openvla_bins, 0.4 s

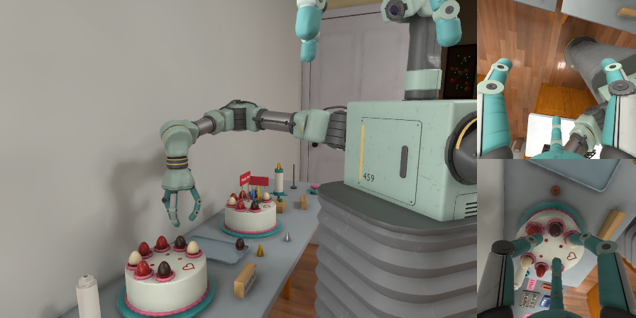R -170 171 906, 2 98 18, 80 9 -59, 49, tips 0 -33 147, 28 16 147, -28 17 147. L 109 -117 298, 2 98 18, -30 -17 94, 142, tips 0 82 147, 71 -41 147, -71 -41 147. Base. Camera 522, -2 -98 -18

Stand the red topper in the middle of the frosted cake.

128 124 127 128 128 128 92 128 128 128 128 128 128 128 128 128 128 128 128 128 128 128 255 128 128 128 128 128 128 128 128 128 128 128 128
